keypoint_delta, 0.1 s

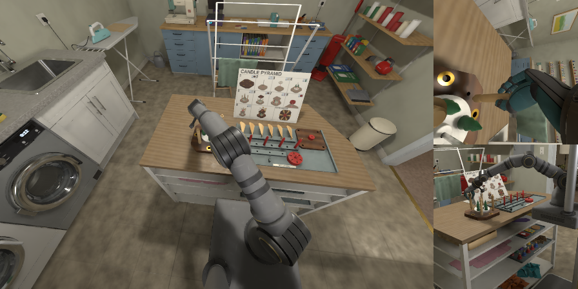R -87 580 613, 38 87 31, -62 -1 78, 11, tips 12 26 104, 20 48 105, 5 50 105. Base. Camera 709, 0 81 58, 100 0 0

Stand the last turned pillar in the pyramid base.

R512501508471512496484512480t502514496i498490496m500495498 B500500500
